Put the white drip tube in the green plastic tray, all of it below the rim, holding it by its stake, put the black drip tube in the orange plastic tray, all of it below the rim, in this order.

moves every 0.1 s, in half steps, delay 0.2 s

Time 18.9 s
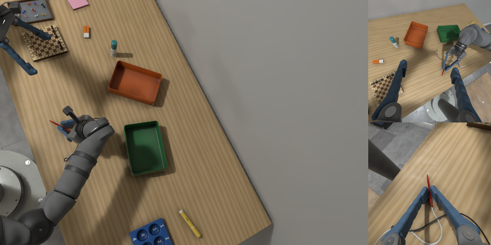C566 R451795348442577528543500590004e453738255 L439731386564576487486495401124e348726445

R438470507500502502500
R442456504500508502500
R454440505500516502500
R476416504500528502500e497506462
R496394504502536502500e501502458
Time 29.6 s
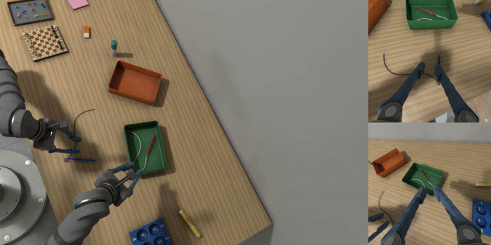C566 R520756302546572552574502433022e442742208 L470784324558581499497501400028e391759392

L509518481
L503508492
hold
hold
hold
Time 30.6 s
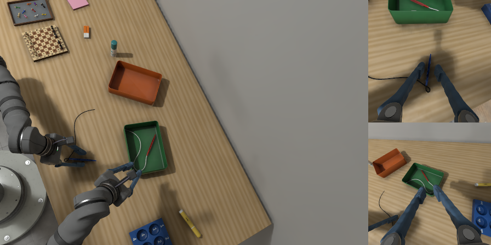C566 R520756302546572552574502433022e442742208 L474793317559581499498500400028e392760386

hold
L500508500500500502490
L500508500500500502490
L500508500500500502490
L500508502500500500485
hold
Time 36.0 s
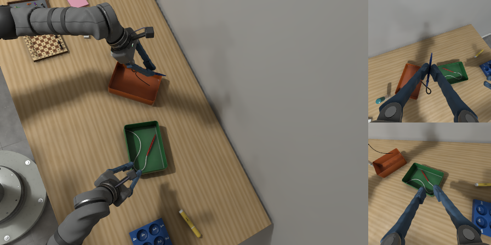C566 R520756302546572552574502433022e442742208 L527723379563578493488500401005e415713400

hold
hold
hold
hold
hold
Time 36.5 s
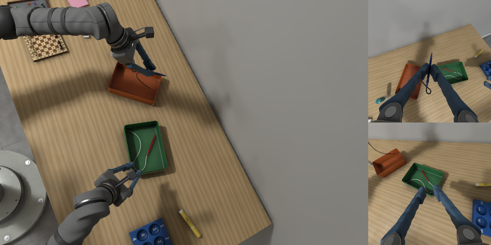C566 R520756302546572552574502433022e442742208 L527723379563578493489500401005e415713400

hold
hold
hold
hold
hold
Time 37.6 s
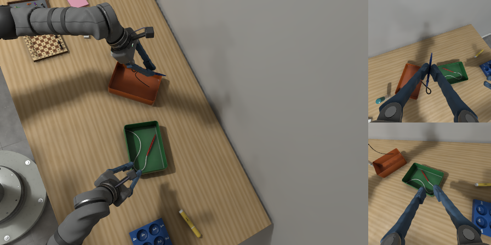C566 R520756302546572552574502433022e442742208 L527723379563578493488500401005e415713400

L500544500
L498562502
L494582504
L491592509
L483596513
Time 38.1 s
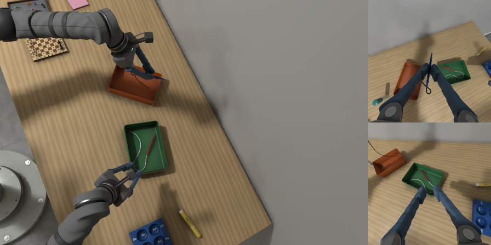C566 R520756302546572552574502433022e442742208 L527731379562578492488500401005e414716400

L477594520500502500500
L472590526
L470586532
L471584534
L473582540500502500500
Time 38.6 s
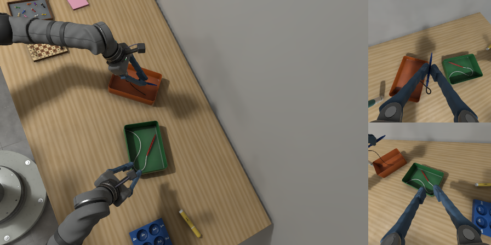C566 R520756302546572553574502433022e442742208 L523750383562578492487500401005e408728404

L477582544
L479582546
L484580547e465538511
L485578545
L489578539
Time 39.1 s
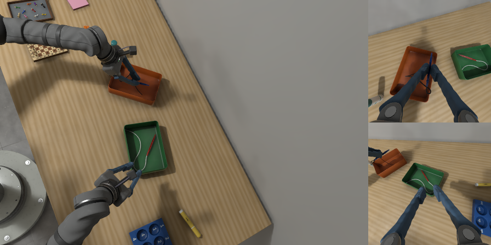C566 R520756302546572553574502433022e442742208 L518768391562578491486500401005e399737410

L490576529
L493572519
L497568508
L498562504
L500554500
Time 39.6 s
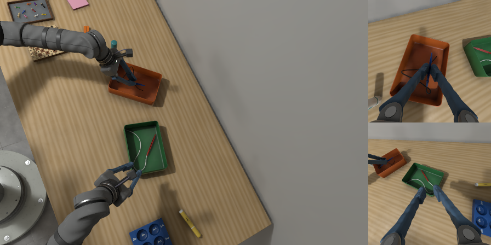C566 R520756302546572552574502433022e442742208 L516784398562578491486500401005e394744410

L500540500
L500528500
hold
hold
hold
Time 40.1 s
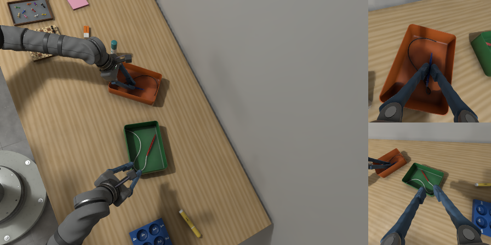C566 R520756302546572552574502433022e442742208 L516793398562578491486500401005e392747408

hold
L500500500500500500516
hold
hold
hold
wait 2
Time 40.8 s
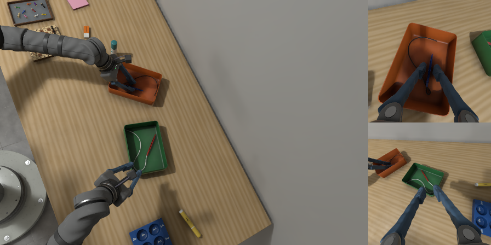C566 R520756302546572552574502433022e442742208 L516794399562578491486500401022e392747408

L498496500
L492488501
L484472501
L474452504
L464432505
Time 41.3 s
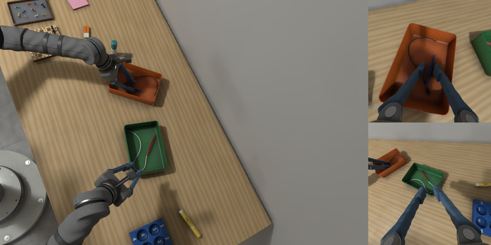C566 R520756302546572552574502433022e442742208 L516793398562578491486500401022e392747409

L454416505
L446404508e465486545
L438396509
L434398509
L436406509
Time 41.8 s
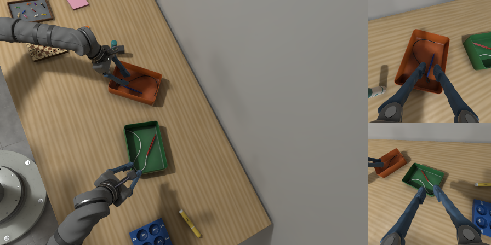C566 R520756302546572553574502433022e442742208 L508779400562578492486500401022e386745416

L446422508
L460442505
L476464504
L488482501
hold
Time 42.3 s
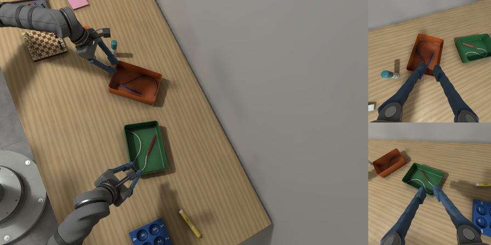C566 R520756302546572553574502433022e442742208 L496761401562578492486500401022e380740425

hold
L500500500
hold
hold
hold
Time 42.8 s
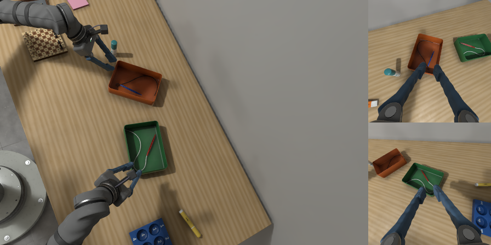C566 R520756302546572552574502433022e442742208 L494758401562578491486500401022e379739427

hold
hold
hold
hold
hold
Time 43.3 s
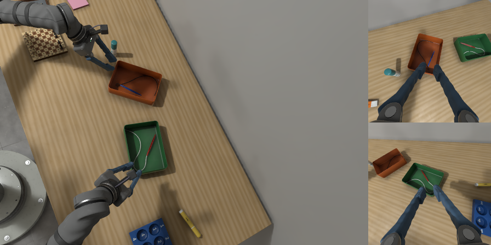C566 R520756302546572552574502433022e442742208 L494758402562578491486500401022e379739427

hold
hold
hold
hold
hold
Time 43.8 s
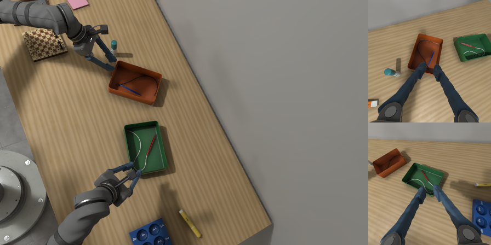C566 R520756302546572552574502433022e442742208 L494758402562578491486500401022e379739427

done
